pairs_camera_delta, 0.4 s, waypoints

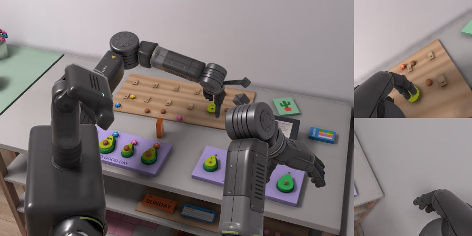R 238 133 940, 3 77 63, 98 -16 14, 96, tips 15 -12 123, 21 106 124, 4 106 125, -13 107 122, -28 104 102. L 145 -37 1540, 3 78 63, -12 63 -77, 62, tips 15 -8 125, 24 -85 125, 6 -85 125, -10 -40 66, -22 -39 60. Base. Camera 1034, -3 -77 -63

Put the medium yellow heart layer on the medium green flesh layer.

R: position x=+0 y=+1 z=+0 rotation rx=+0.1 ry=+0.0 rz=+0.1 | L: position x=-12 y=-37 z=+70 rotation rx=+0.4 ry=-3.6 rz=-3.1 grip=-1 thumb thumb_x=+0 thumb_y=+0 thumb_z=+0 index index_x=+0 index_y=+1 index_z=+0 ring ring_x=-1 ring_y=+0 ring_z=+0 little little_x=+0 little_y=+0 little_z=+0 | base forward=+0 left=+0 turn_left=+0.0
